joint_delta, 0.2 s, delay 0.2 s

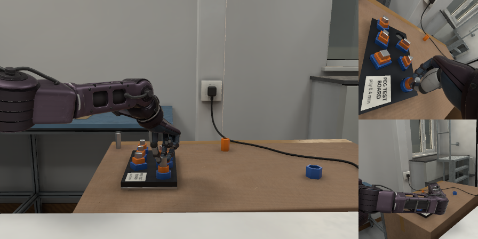R joints 64 47 -67 80 70 -52 2, 607 -210 73, 3 -1 -100, 88 48 2, 11, tips 13 26 105, 20 47 106, 5 51 106, -8 35 49, -18 35 45. Torso joints 705. Base. Camera 331 -948 321, 39 90 -19, 92 -40 1

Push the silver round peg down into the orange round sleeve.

R488494499488496515494489t500504499i500499500m500498499r500499500l500500500 B500500500
